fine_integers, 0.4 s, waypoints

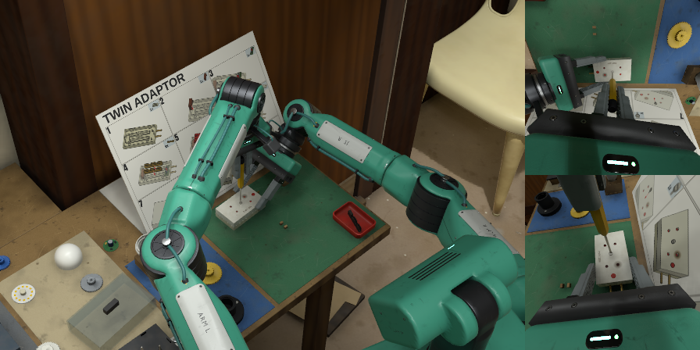R 758 -22 30, -27 74 -62, 94 35 0, 57. L 748 5 138, 1 0 -100, -12 99 0, 13. Camera -382 518 1493, 60 -30 -74, -43 -90 2
75841,-2208,3011,-13228,-19035,-6465,5739,74786,452,13800,-1872,31240,11,1309

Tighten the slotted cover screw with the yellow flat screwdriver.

75849,-2215,2772,-13256,-19037,-6428,4741,74725,454,13885,8046,30366,85,0
